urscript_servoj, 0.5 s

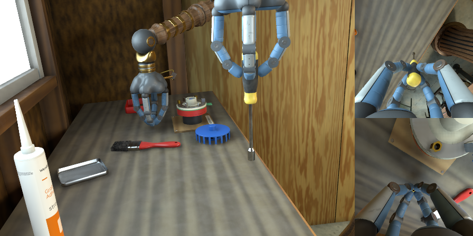R joints 43 68 -97 73 71 -77 -35, 775 -301 985, 0 0 -100, 35 93 0, 7, tips 0 -14 179, 12 0 179, 0 12 180, -13 0 179. L joints 55 100 -98 116 95 -78 127, 618 250 1249, 0 0 -100, -38 -92 0, 26, tips 0 23 177, 22 0 178, 0 -23 178, -21 0 177. Torso joints 566. Base. Camera 863 868 1383, -14 -94 -32, -98 18 -9
servoj([0.7431, 1.1939, -1.6924, 1.2714, 1.2345, -1.3436, -0.6191]) # right
rq_move(246) # right
set_thumb([0.000, -0.014, 0.179]) # right
set_index([0.012, 0.000, 0.179]) # right
set_middle([0.000, 0.012, 0.180]) # right
set_ring([-0.013, 0.000, 0.179]) # right
servoj([0.9568, 1.7484, -1.7176, 2.0193, 1.6636, -1.3571, 2.2169]) # left
rq_move(221) # left
set_thumb([0.000, 0.023, 0.177]) # left
set_index([0.022, 0.000, 0.178]) # left
set_middle([0.000, -0.023, 0.178]) # left
set_ring([-0.021, 0.000, 0.177]) # left
set_torso([0.566])
set_base([0.000, 0.000, 0.0000])

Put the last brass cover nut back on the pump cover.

servoj([0.8738, 1.2694, -1.6800, 1.5861, 1.2627, -1.4641, -0.4643]) # right
rq_move(255) # right
set_thumb([0.000, -0.006, 0.176]) # right
set_index([0.002, 0.000, 0.174]) # right
set_middle([0.000, 0.001, 0.174]) # right
set_ring([-0.004, 0.000, 0.174]) # right
rq_move(240) # left
set_thumb([0.001, 0.008, 0.169]) # left
set_index([0.004, -0.003, 0.169]) # left
set_middle([0.001, 0.001, 0.163]) # left
set_ring([-0.007, 0.001, 0.170]) # left
set_base([0.000, 0.000, 0.0004])
